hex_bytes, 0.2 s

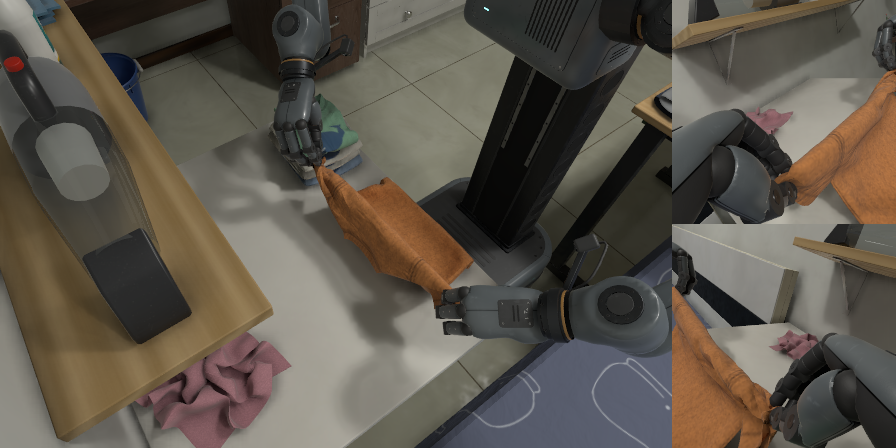R -37 627 592, 28 90 -34, -37 -23 -90, 0, tips 17 42 122, 24 57 124, 6 56 124, -13 51 120. L 179 632 298, -24 89 38, 97 22 9, 0, tips 17 -43 121, 24 -58 124, 6 -56 124, -13 -52 121. Base. Camera 1496, 0 82 57, 100 0 0

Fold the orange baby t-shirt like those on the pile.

7678828827BB7B4836FFF80080080080080080080080080080080080076878187A8457C87C0FFE800800800800800800800800800800800800800800800
